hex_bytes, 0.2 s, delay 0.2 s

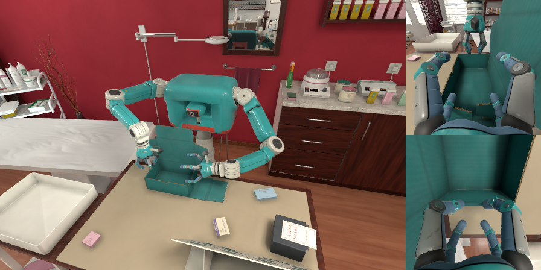R -307 716 807, 2 100 0, -87 2 -49, 45, tips 0 -30 122, 30 0 121, 0 28 122, -28 0 122. L -98 684 744, -95 17 26, 7 -69 72, 107, tips 0 60 123, 59 0 124, 0 -61 123, -59 0 123. Base. Camera 817, -2 56 83, 100 4 0

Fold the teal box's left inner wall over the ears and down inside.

80780875D800800800B418007C781585D80082180086982279880082288288C73F8008008005928007CD7FA7B58007FF800879805868800801800800800
